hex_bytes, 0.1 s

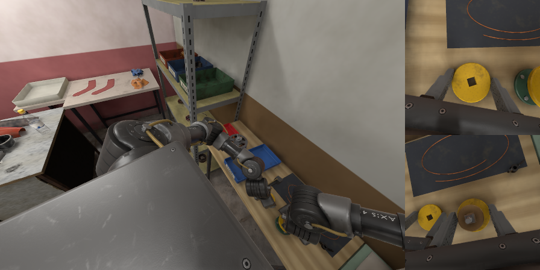R 361 634 113, 40 90 18, 41 0 -91, 59. L 324 696 229, 54 84 10, 18 0 -98, 69. Base. Camera 1532, 0 73 68, 100 0 0

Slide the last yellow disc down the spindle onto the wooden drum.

82D8057918187EC7BE7758058017FC800800800766800800800
